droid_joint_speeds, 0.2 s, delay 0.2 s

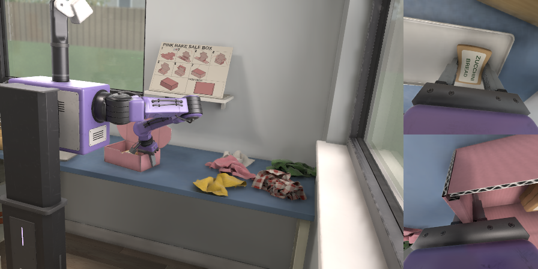R joints 93 47 60 117 -104 -75 114, 477 -177 24, 36 -7 -93, 17 99 -1, 13. L joints 78 28 81 31 -57 -88 -53, 657 367 16, 0 0 -100, 99 15 0, 57. Torso joints 757. Base. Camera -1034 -937 629, 92 31 -25, 33 -94 7

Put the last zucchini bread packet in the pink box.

[0.00, 0.01, 0.00, 0.01, -0.01, 0.00, 0.01, 0.91, 0.21, 0.25, 0.04, 0.45, -0.01, -0.21, 0.29, 0.41, 0.001, 0.000, 0.000, 0.00]
